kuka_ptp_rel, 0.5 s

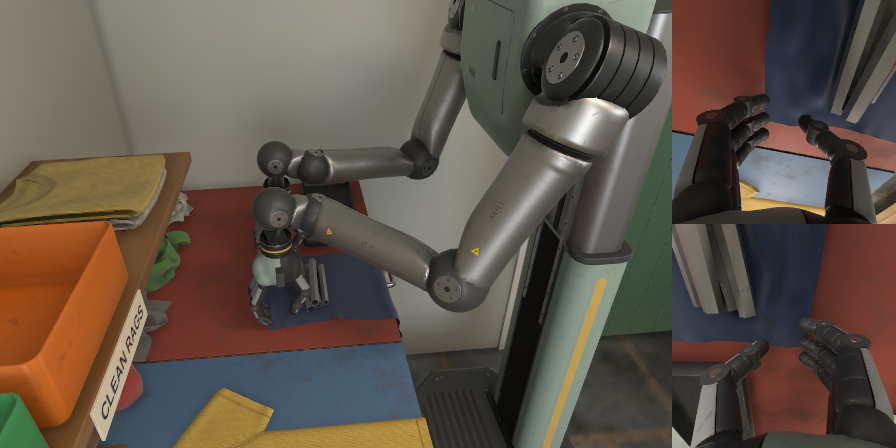R joints 13 1 -23 95 21 -105 -6, 522 -119 834, 5 0 -100, 99 14 4, 34, tips 0 -27 145, 23 25 147, 0 25 147, -23 25 147. L joints 21 4 -41 88 55 -108 -7, 518 83 833, 4 1 -100, -99 -15 -4, 33, tips 0 26 145, 23 -25 146, 0 -24 147, -23 -25 146. Torso joints 812. Base. Camera 444 830 1511, -5 -84 -54, -100 7 -3

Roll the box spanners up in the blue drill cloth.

R: PTP_REL {A1 0.95, A2 -1.29, A3 1.41, A4 -3.98, A5 -0.29, A6 0.44, A7 -0.72}
R: GRIP(33.8)
L: PTP_REL {A1 -0.30, A2 -2.48, A3 2.42, A4 -3.57, A5 -0.80, A6 1.19, A7 -1.85}
L: GRIP(33.1)
